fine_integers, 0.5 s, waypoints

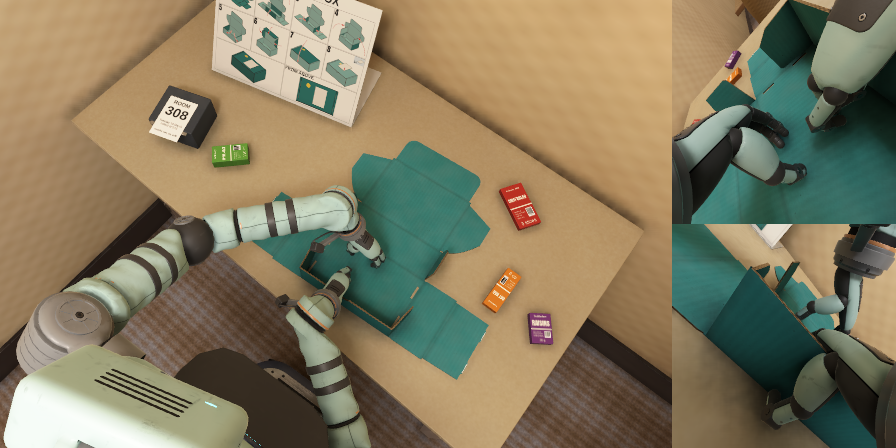R 405 29 8, 7 1 -100, 100 0 7, 28, tips 12 11 90, 13 68 91, 5 37 63. L 500 27 19, -3 14 -99, -17 97 15, 38, tips 13 -16 104, 17 -71 105, 3 -62 105. Base. Camera 175 -142 1144, 30 22 -93, 57 -82 -1
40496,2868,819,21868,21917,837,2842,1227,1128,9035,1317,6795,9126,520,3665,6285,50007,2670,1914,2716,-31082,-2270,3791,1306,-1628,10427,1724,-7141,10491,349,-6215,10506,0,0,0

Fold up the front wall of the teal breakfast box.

40531,2900,-411,21902,21969,705,2770,1328,1127,9035,1315,6806,9129,540,3636,6290,49984,3125,1481,2680,-31027,-2690,2597,1251,-1841,10457,1815,-6093,10565,348,-6212,10510,15,-62,10
